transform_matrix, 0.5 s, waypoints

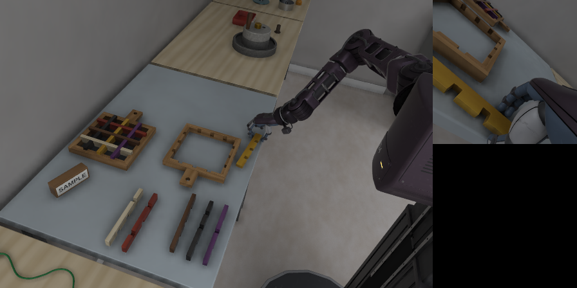R 419 -317 863, 10 -1 -100, 98 -15 10, 33, tips 12 16 104, 20 62 105, 5 62 105, -8 34 55, -18 33 51. Base. Camera 354 640 1653, 16 -73 -67, -95 -30 10
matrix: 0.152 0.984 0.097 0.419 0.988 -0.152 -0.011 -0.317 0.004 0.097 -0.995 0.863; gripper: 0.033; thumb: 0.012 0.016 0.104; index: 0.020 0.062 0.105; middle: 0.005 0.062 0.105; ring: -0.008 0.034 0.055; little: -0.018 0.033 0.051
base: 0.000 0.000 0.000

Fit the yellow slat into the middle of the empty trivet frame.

matrix: 0.152 0.984 0.098 0.419 0.988 -0.151 -0.012 -0.317 0.003 0.099 -0.995 0.861; gripper: 0.024; thumb: 0.012 0.017 0.104; index: 0.020 0.052 0.105; middle: 0.005 0.054 0.105; little: -0.017 0.033 0.051
